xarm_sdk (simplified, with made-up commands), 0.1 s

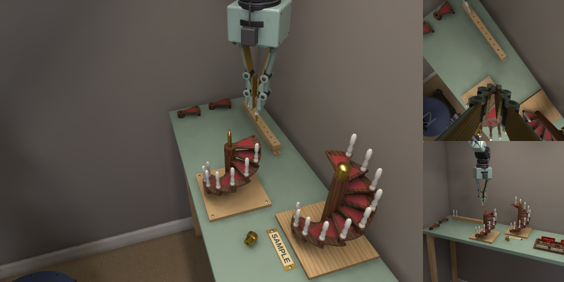R 964 -8 248, 2 1 -100, 70 -71 1, 8. Base. Camera 696 -617 652, 17 76 -63, 96 -27 -7
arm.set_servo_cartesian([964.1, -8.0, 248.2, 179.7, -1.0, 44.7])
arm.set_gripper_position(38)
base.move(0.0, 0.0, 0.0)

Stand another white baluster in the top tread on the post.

arm.set_servo_cartesian([944.1, -65.8, 264.2, 180.0, 0.1, 35.2])
arm.set_gripper_position(1)
base.move(0.0, 0.1, 0.0)
